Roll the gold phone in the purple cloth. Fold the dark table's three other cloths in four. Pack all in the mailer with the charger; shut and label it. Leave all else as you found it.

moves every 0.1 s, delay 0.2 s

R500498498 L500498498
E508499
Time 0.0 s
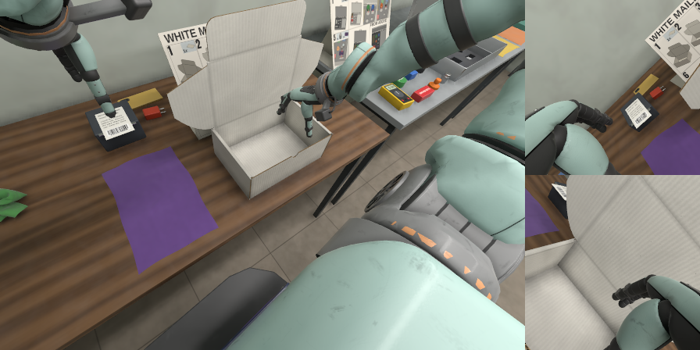C556 R528596354500600500434500575081t513490603i518589604m503590605e583497309 L446555318500600500566500425081t513510603i518411604m503410605e407519249 E459551

E527497
E556495
E587492
E616489
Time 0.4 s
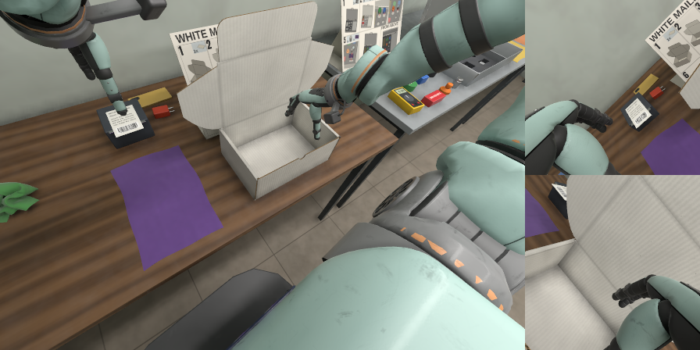C556 R540596351500600500442500582081t513490603i518589604m503590605e590496300 L455554323500600500558500419081t513510603i518411604m503410605e409519258 E465550

E637487
E651486
E655486
L499499499 E651486
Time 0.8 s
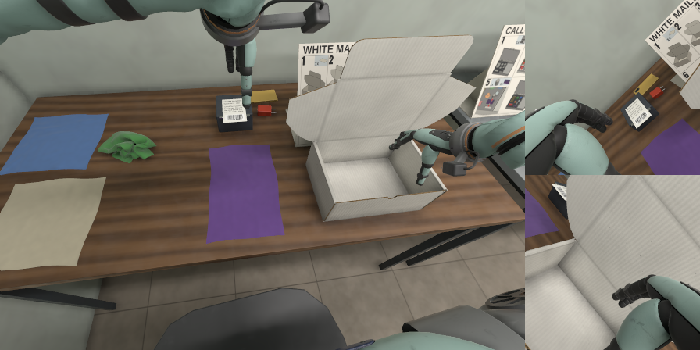C554 R604597302500600500502500600081t513490603i518589604m503590605e613497232 L519555332500600500498500400081t513510603i518411604m503410605e443520307 E502547

E638487
E616489
E587492
E553495
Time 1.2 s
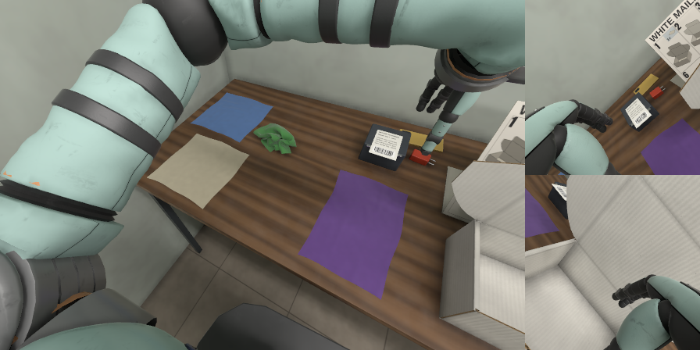C549 R626598233500600500557500582081t513490603i518589604m503590605e595499169 L571557304500600500443500418081t513510603i518411604m503410605e495521325 E535544

hold
hold
hold
hold
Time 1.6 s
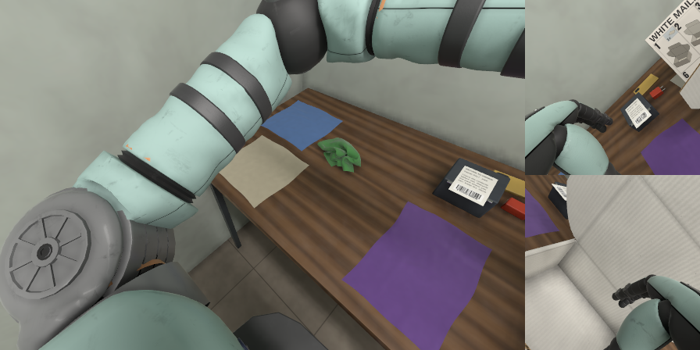C548 R625598216500600500567500574081t513490603i518589604m503590605e586499157 L580557294500600500433500426081t513510603i518411604m503410605e507522325 E543543

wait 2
L497504502
L495510505
L494520509500501499500
L492529512500502499500
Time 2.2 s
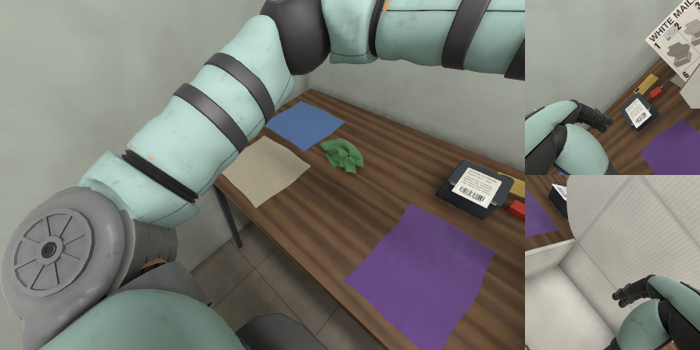C548 R625599216500600500568500574081t513490603i518589604m503590605e586499157 L580559295500600500432500426081t513510603i518411604m503410605e506523326 E543543

L491534514501502500500
L491536514501502500500e492532514
L492536513500502499500
L493536512500502499500
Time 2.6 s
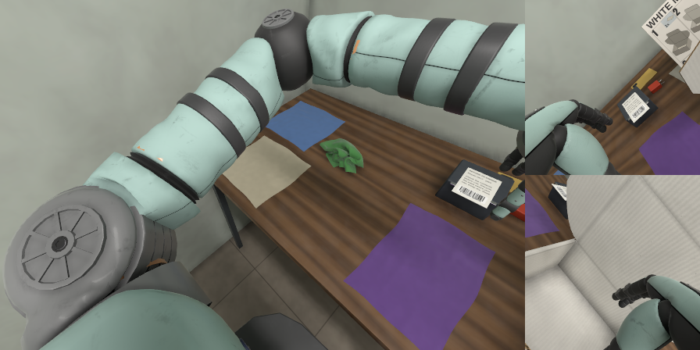C548 R625599216500600500568500574081t513490603i518589604m503590605e586499156 L577572300501600501431501428081t513510603i518411604m503410605e503535332 E543543

L493536511501502500500
L493537510501502500500
L494537509500502499500
L494537508500502499500
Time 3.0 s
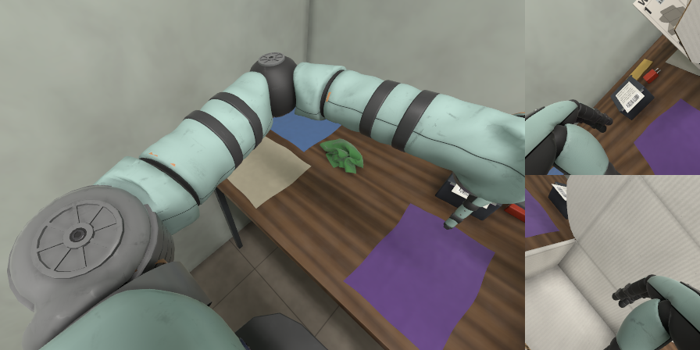C548 R625599216500600500568500574081t513490603i518589604m503590605e586499156 L575589305501600501428502430081t513510603i518411604m503410605e499548336 E543543

L494537507501502499500
L495537506501502499500
L496537505
L497537505500501500500
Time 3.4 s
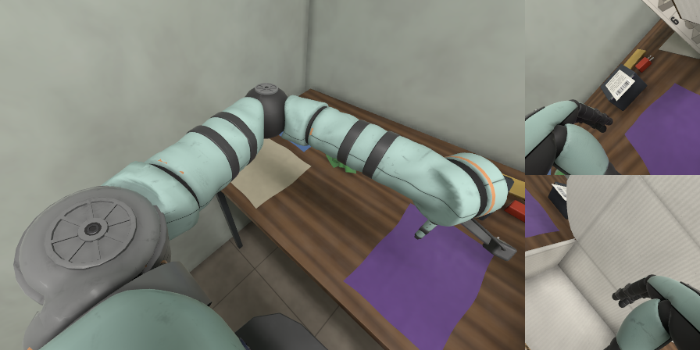C548 R625599216500600500568500574081t513490603i518589604m503590605e586499156 L573607309502600502426503433081t513510603i518411604m503410605e494561338 E543543

L497538504
L497538503
L497537503
L497534503
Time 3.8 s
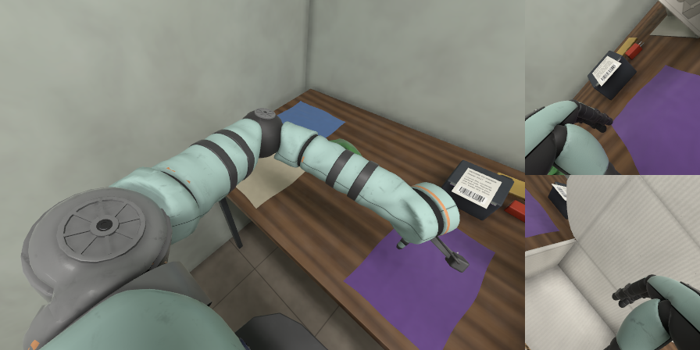C548 R625599216500600500568500574081t513490603i518589604m503590605e586499156 L572624311502600502425503434081t513510603i518411604m503410605e492572336 E543543

L498525501
L498515500
L498506500
L499501500
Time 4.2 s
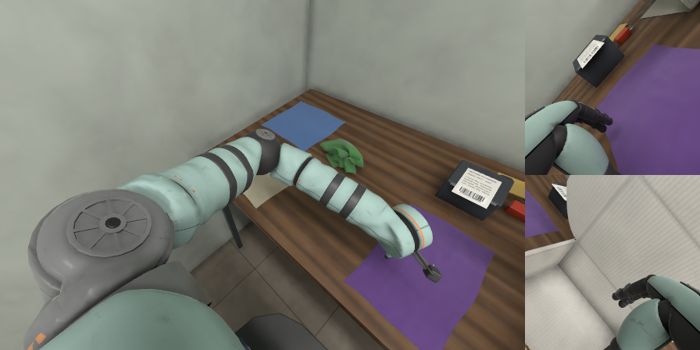C548 R625599216500600500568500574081t513490603i518589604m503590605e586499156 L572638312502600502425503434081t513510603i518411604m503410605e491579334 E543543

hold
hold
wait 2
L498497500
L498496500
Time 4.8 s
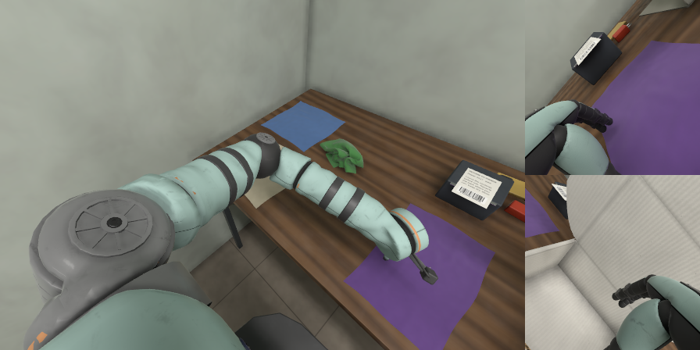C548 R625599216500600500568500574081t513490603i518589604m503590605e586499156 L572639312502600502425503434081t513510603i518411604m503410605e491579334 E543543

L498497500
hold
hold
L499499500
L499501500
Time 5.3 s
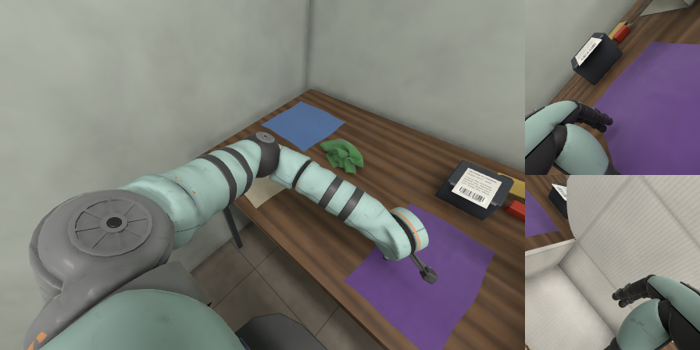C548 R625599216500600500568500574081t513490603i518589604m503590605e586499156 L571638312502600502425503434081t513510603i518411604m503410605e490579334 E543543

L499503500
L499503500
L499503500
L499504499
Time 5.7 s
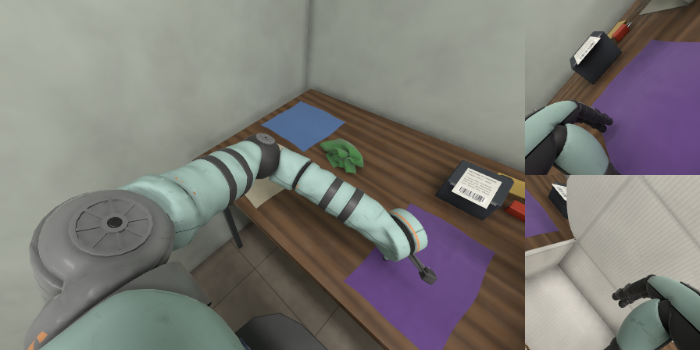C548 R625599216500600500568500574081t513490603i518589604m503590605e586499156 L571640312502600502425503434081t513510603i518411604m503410605e490580334 E543543

L499504499
L499504500
L498504500
L498504500
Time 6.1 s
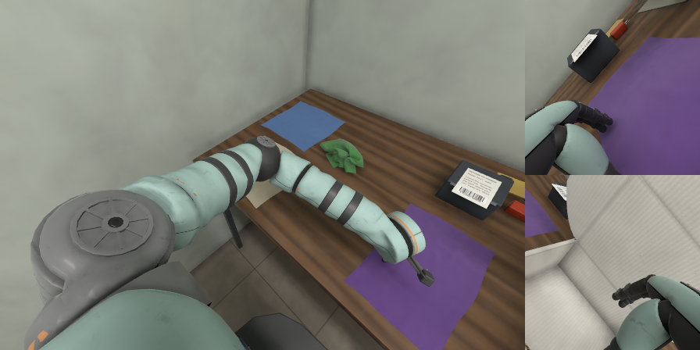C548 R625599216500600500568500574081t513490603i518589604m503590605e586499156 L571642312502600502425503434081t513510603i518411604m503410605e490581333 E543543

L499503500
L499498500
hold
hold
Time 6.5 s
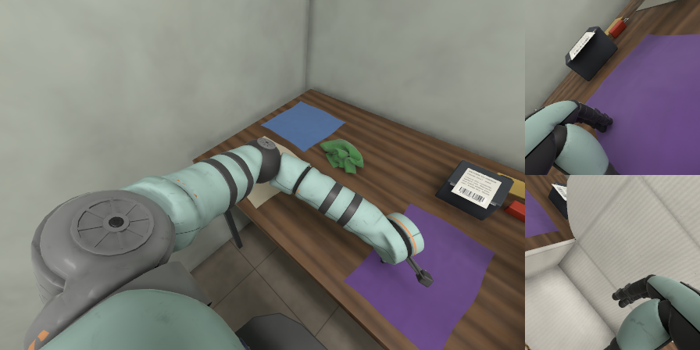C548 R625599216500600500568500574081t513490603i518589604m503590605e586499157 L572643312502600502425503434081t512511603i518411604m503410605e491582333 E543543

hold
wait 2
E496501
E476507
E445517
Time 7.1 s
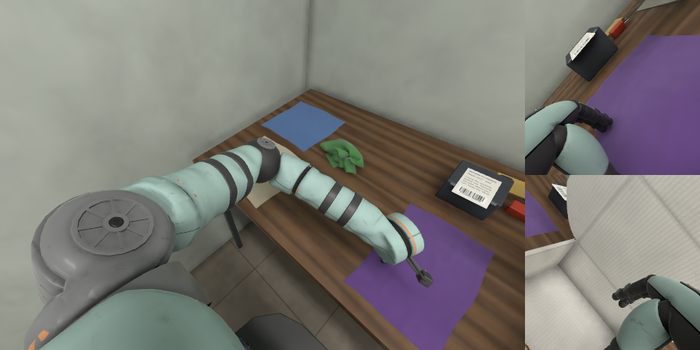C548 R625599216500600500567500574081t513490603i518589604m503590605e586499157 L571643312502600502425503433081t513511603i518411604m503410605e490582333 E543543

E413527
Lt501499500 E392533
E390534
E407528
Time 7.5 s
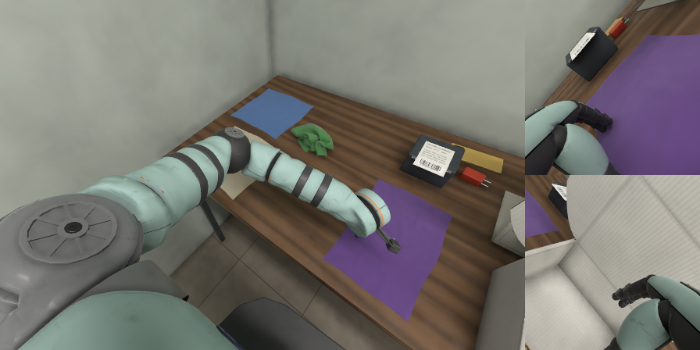C553 R625597249500600500547500588081t513490603i518589604m503590605e602498181 L549641328502600503444503417081t513511603i518411604m503410605e465580328 E528547

E440518
L499499499
hold
hold
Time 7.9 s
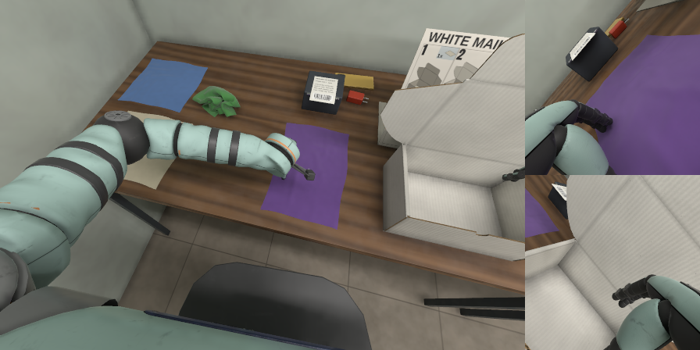C561 R610595295500600500512500599081t513490603i518589604m503590605e613495223 L510639341500600503478503402081t513510603i518411604m503410605e432578310 E507554

Lt499500500
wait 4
Lt500499499
hold
hold
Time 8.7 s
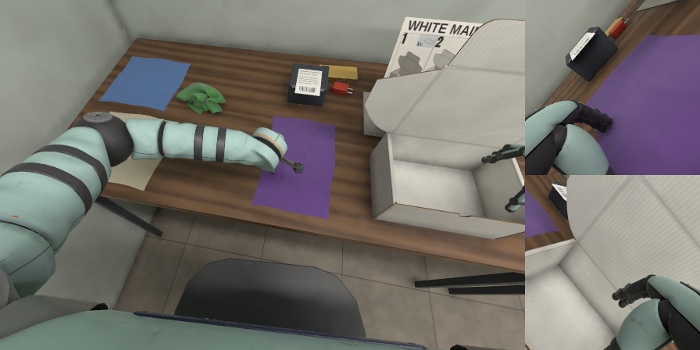C561 R608595297500600500509500600081t513490603i518589604m503590605e613495226 L508639341500600503481503402081t512510603i518411604m503410605e430578309 E506554

Lt501499501
Lt500500501
hold
hold
Lt500501500
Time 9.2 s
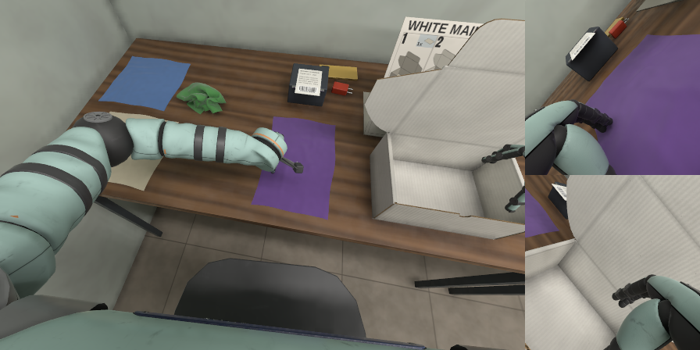C561 R608595297500600500509500600081t513490603i518589604m503590605e613495226 L508639341500600503481503402081t513509603i518411604m503410605e430578309 E506554

hold
Lt500502500
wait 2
L499500499
Lt501499500
L499501499
hold
Lt501498500
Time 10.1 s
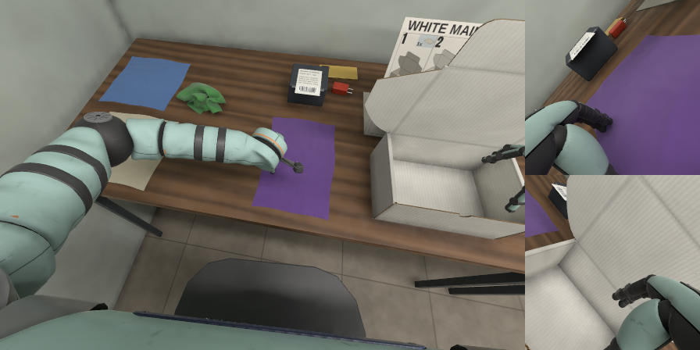C561 R608595297500600500509500600081t513490603i518589604m503590605e613495226 L508639341500600503481503402081t513511603i518411604m503410605e430578309 E506554

Lt501497500
hold
Lt501496501
Lt501496501
Lt501495502
Lt501494502
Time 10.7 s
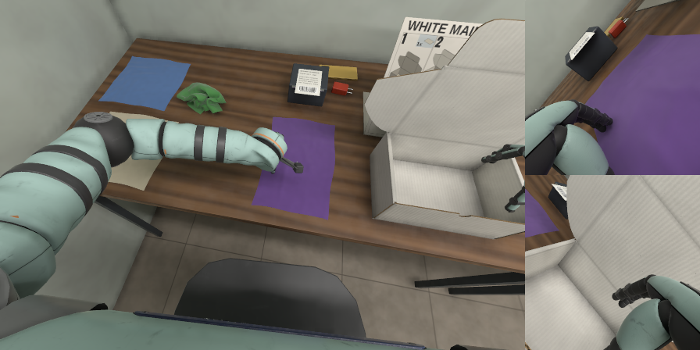C561 R608595297500600500509500600081t513490603i518589604m503590605e613495227 L508639341500600503481503402081t513510603i518411604m503410605e430578309 E506554

L498500500t501493502
L497500500t501494501m500501500
L494500500
L489501500t500497500
L486501500t498499500
L483501501
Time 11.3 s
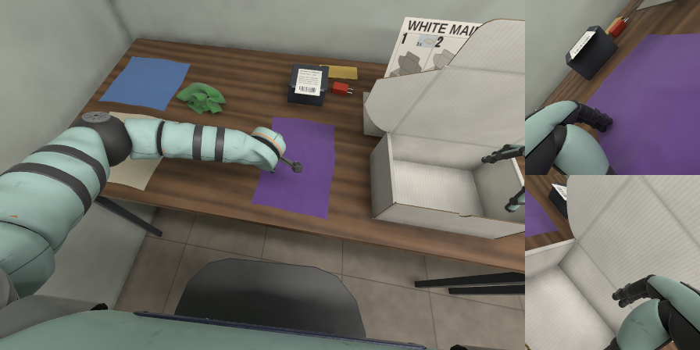C561 R608595297500600500509500600081t513490603i518589604m503590605e613495226 L506639341500600503481503402081t515506604i518411604m503411605e428577309 E506554

L483500501t496500500
L482500500
L483500500
L483501500
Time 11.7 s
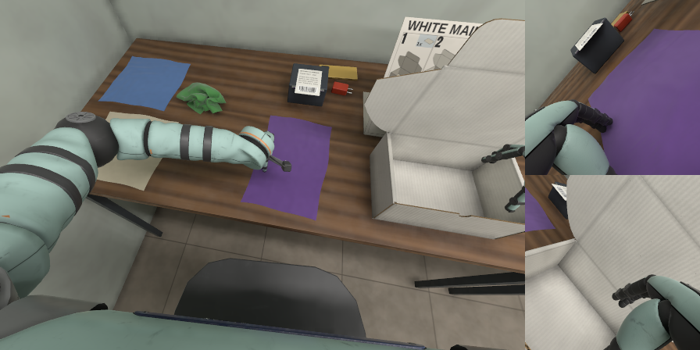C561 R608595297500600500509500600081t513490603i518589604m503590605e613495226 L500639342501600503481503402081t514507603i518411604m503411605e422576307 E506554

L483501500t498498500
L482500501
L482500500
L483501500t498499500
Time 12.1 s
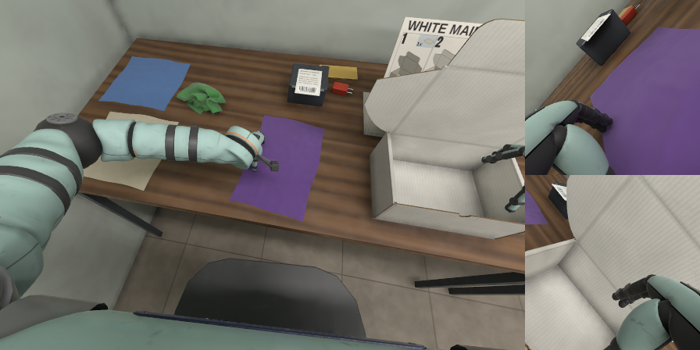C561 R608595297500600500509500600081t513490603i518589604m503590605e613495226 L493639342500600503481503402081t513507603i518411604m503411605e416575306 E506554

L483501500
L483501500
L482500501t499499500
L482500501
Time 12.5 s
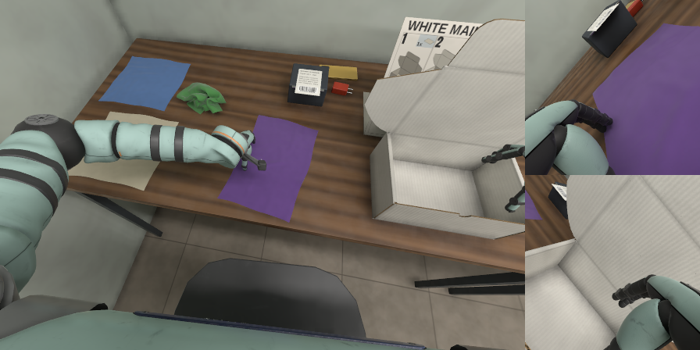C561 R609595297500600500509500600081t513490603i518589604m503590605e613495226 L486639343501600503481503402081t513507603i518411604m503411605e410574304 E506554

L483501500
L483501500
L483500500
L483500501
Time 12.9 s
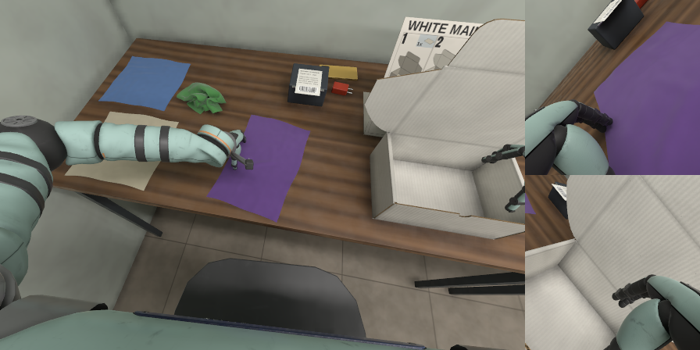C561 R609595297500600500509500600081t513490603i518589604m503590605e614495226 L479639343501600503481503402081t513506603i518411604m503411605e404572301 E506554

L483501501
L483501500
L485501500
L488501500
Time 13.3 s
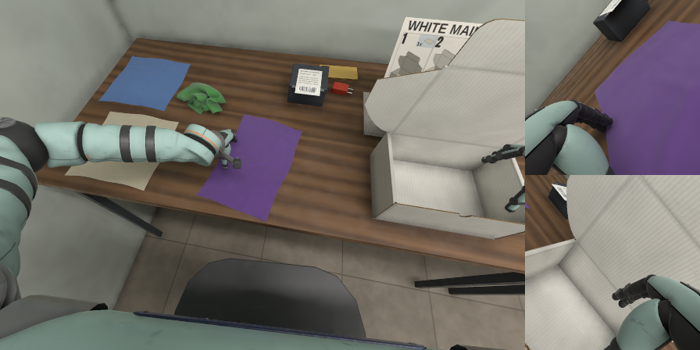C561 R609595297500600500509500600081t513490603i518589604m503590605e613495226 L472639344500600503481503402081t513506603i518411604m503411605e399570299 E506554

L492500500
hold
hold
hold
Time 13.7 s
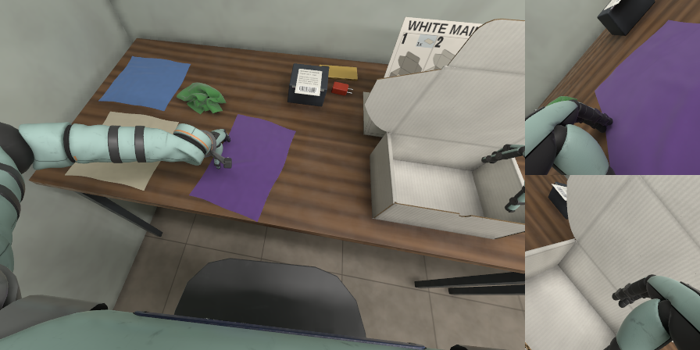C561 R609595297500600500509500600081t513490603i518589604m503590605e614495226 L468639344500600503481503402081t513506603i518411604m503411605e397569298 E506554

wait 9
Lt499499500
hold
hold
hold
hold
hold
L499500499
hold
L499497499
L499492499t499500500
L499484499t500502501
L498474499500499500500t500504501
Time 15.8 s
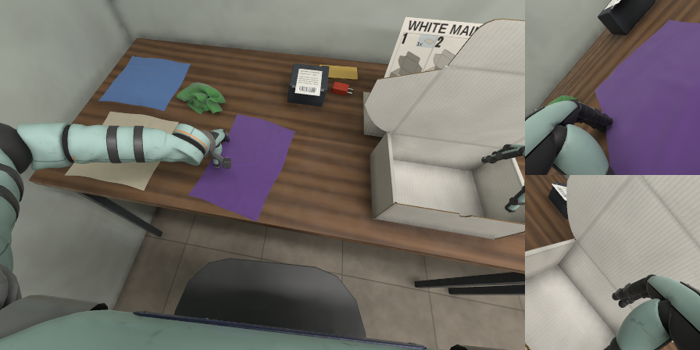C561 R609595297500600500509500600081t513490603i518589604m503590605e614495226 L468639344500600503481503402081t513506603i518411604m503411605e396568297 E506554

L496467499500497500500t500504500
L493465499500494500500
L489467500499491500500
L484468502499490500500e493477499
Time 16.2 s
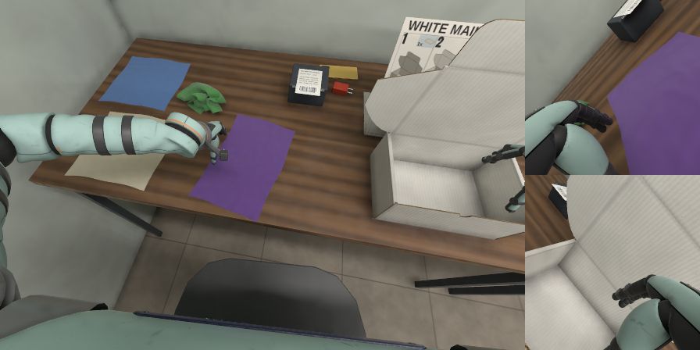C561 R609595297500600500509500600081t513490603i518589604m503590605e614495226 L466627344500600503484503401081t512510603i518411604m503411605e394561297 E506554

L479470503499490500500
L474472504499490500500
L469473505500490500500
L464474505500490500500
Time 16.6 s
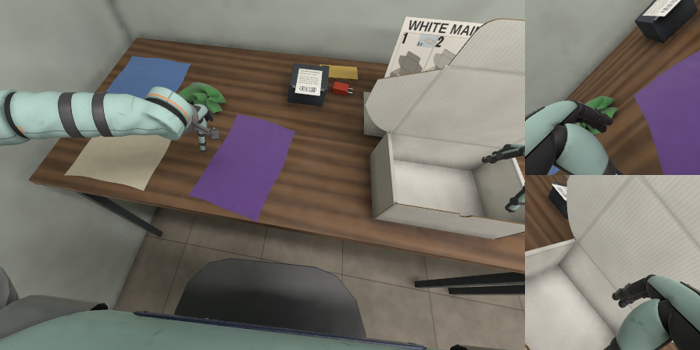C561 R609595297500600500509500600081t513490603i518589604m503590605e613495226 L457612345500600502501502400081t512511603i518411604m503411605e389551295 E506554

L460476506499490500500
L455479508499490500500
L451482509499490500500
L449485508499490500500
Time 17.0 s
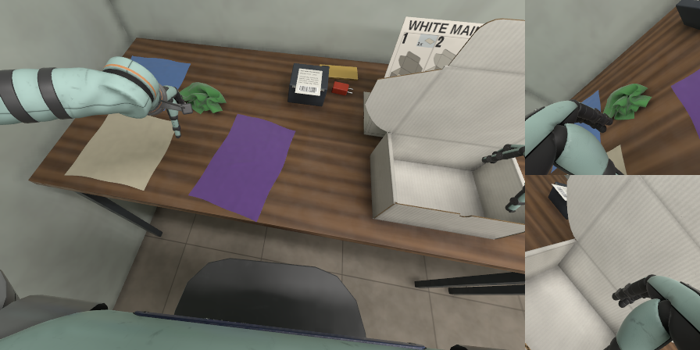C561 R609595297500600500509500600081t513490603i518589604m503590605e614495226 L440602348501600501516501401081t512511603i518411604m503411605e381542286 E506554

L452489508500491501500
L464492506500494501500
L478495503500496500500
L490498501
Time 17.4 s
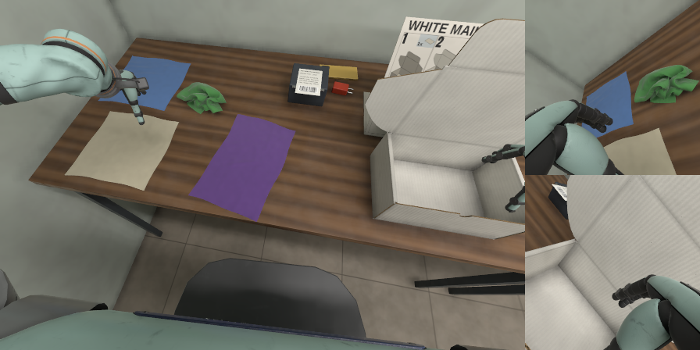C561 R609594297500600500509500600081t513490603i518589604m503590605e614495226 L421598352500600500528500404081t512511603i518411604m503411605e376537277 E506554

hold
hold
L500498499
L500498499
hold
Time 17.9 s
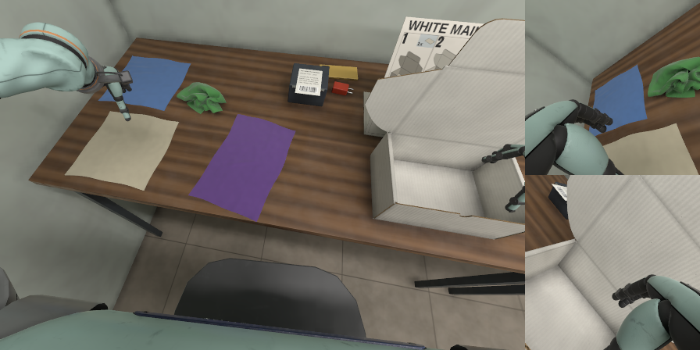C561 R609594297500600500509500600081t513490603i518589604m503590605e614495226 L417597352500600500530500405081t512511603i518411604m503411605e375536275 E506554

L501499499
hold
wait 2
B504497493
B514490477
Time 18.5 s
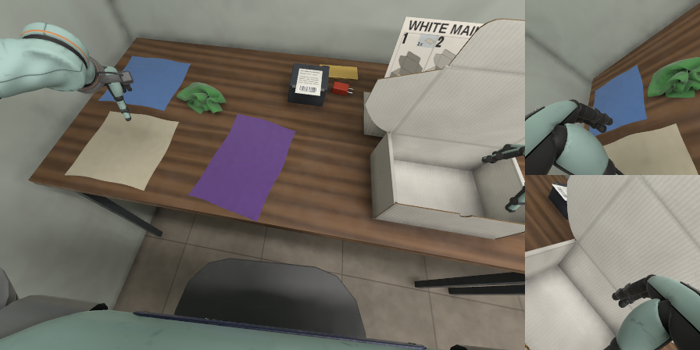C561 R609594297500600500509500600081t513490603i518589604m503590605e614495226 L418597352500600500530500405081t512511603i518411604m503411605e375536276 E506554

B523484463
B525481458
B521484465
B512492481
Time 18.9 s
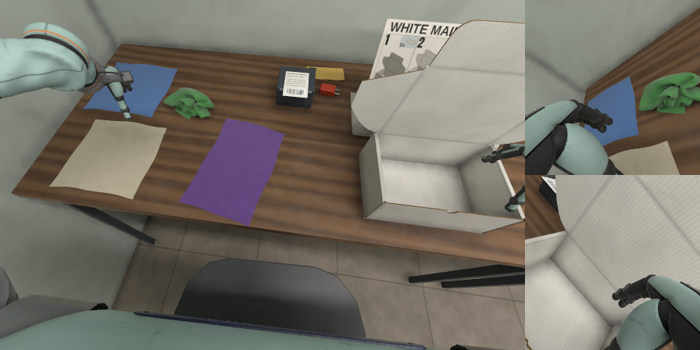C561 R609594298500600500509500600081t513490603i518589604m503590605e617496227 L418597353501600501530500405081t512511603i518411604m503411605e379536281 E506554

hold
B500500499
B500499498
B502498496
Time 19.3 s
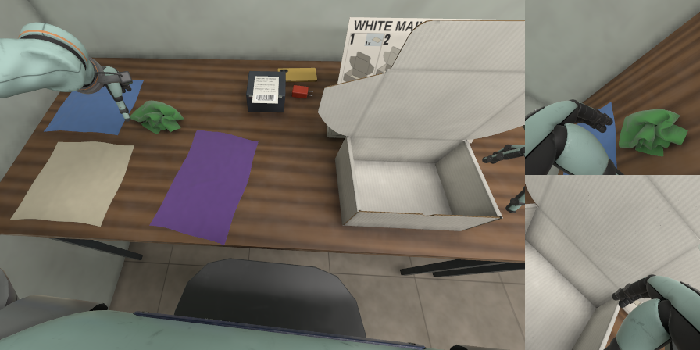C562 R608595296500600500509500600081t513490603i518589604m503590605e612495224 L417597351500600500530500405081t512511603i518411604m503411605e373535273 E506554

B503498495
B504497494
B505497493
B506496492
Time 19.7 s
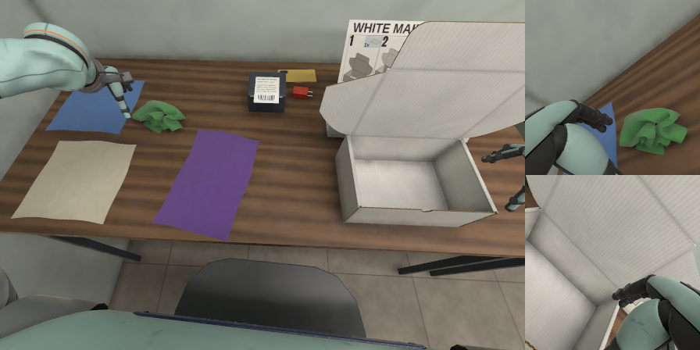C562 R609595297500600499509501600081t513490603i518589604m503590605e614495226 L418597353500600500530500405081t512511603i518411604m503411605e376536276 E506554

B506496490
B506496489
B506496489
B507495489
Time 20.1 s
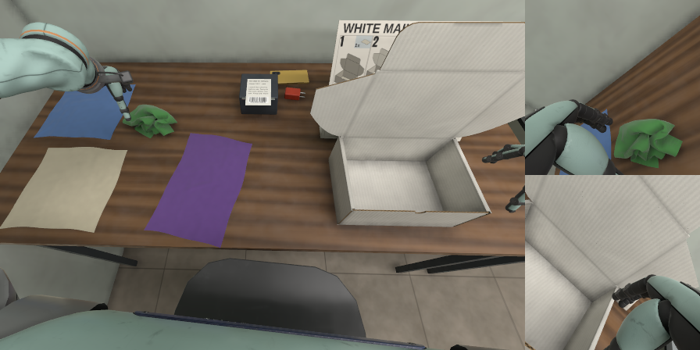C561 R609594297500600500509500600081t513490603i518589604m503590605e614495226 L418597353501600500530500405081t512511603i518411604m503411605e376536277 E506554

B508494488
B508494487
B508494486
B508494486
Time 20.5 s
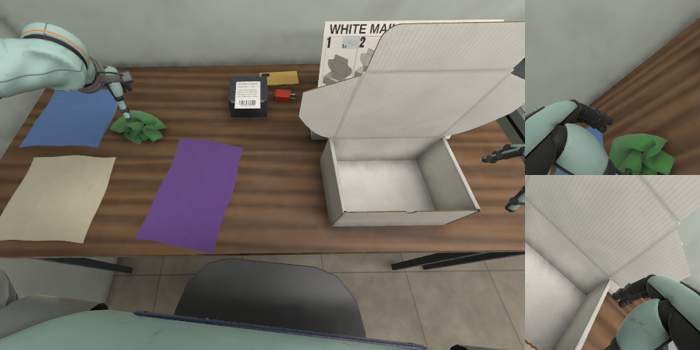C561 R609594297500600500509500600081t513490603i518589604m503590605e614495226 L418597352500600500530500405081t512511603i518411604m503411605e376536277 E506554

B509494486
B509494486
B509494486
B508494486
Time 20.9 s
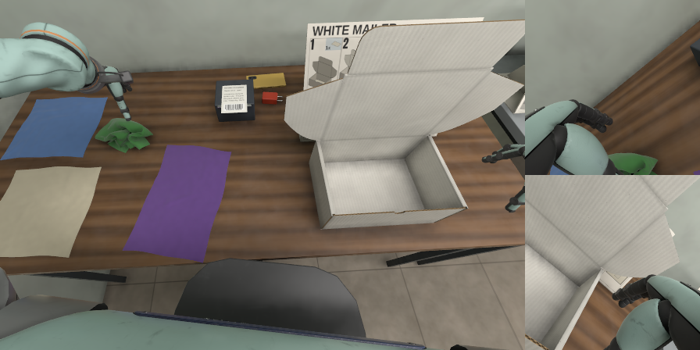C561 R609594297500600500509500600081t513490603i518589604m503590605e614495226 L418597353500600500530500405081t512511603i518411604m503411605e376536277 E506554

B508494486
B508494486
B508495486
B508495487
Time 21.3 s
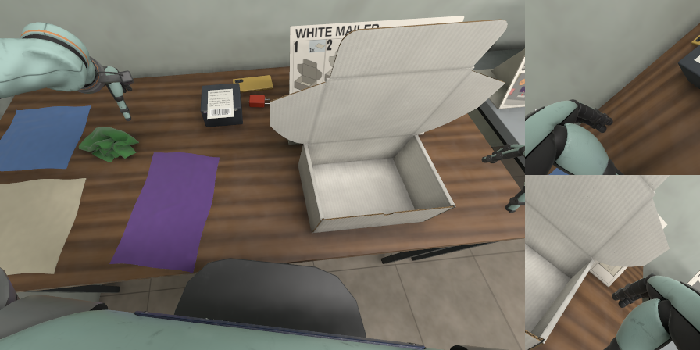C561 R609594297500600500509500600081t513490603i518589604m503590605e614495226 L418597352500600500530500405081t512511603i518411604m503411605e376536277 E506554

B508495488
B507495489
B506495490
B506496491
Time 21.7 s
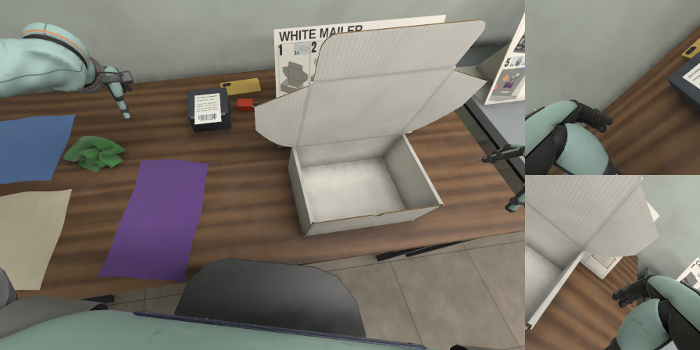C561 R609594297500600500509500600081t513490603i518589604m503590605e614495226 L418597352500600500530500405081t512511603i518411604m503411605e376536276 E506554

B505497491
B504497492
B504497493
B504497495
